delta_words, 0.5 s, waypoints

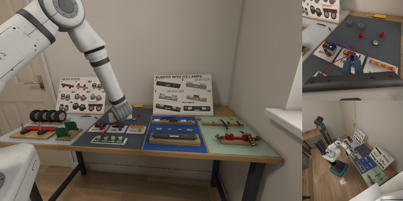R -195 352 704, -28 60 75, 94 1 34, 9. Base. Camera 425, -1 32 95, 100 4 0

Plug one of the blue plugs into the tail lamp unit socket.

R up 1 tipaway 0 close 9
